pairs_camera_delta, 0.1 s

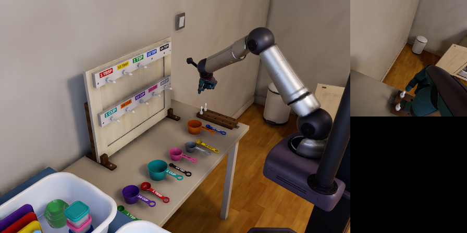R 141 -141 1627, -27 70 67, 60 -42 68, 10, tips 15 29 125, 15 65 126, 6 44 74, -10 40 66, -22 39 59. Base. Camera 904, 1 -85 -52

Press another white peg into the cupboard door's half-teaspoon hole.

position x=+27 y=+24 z=+55 rotation rx=-8.0 ry=+4.3 rz=-9.1 grip=-1 thumb thumb_x=+0 thumb_y=+0 thumb_z=+0 index index_x=+0 index_y=+0 index_z=+0 middle middle_x=+0 middle_y=+0 middle_z=+0 ring ring_x=+0 ring_y=+0 ring_z=+0 little little_x=+0 little_y=+0 little_z=+0
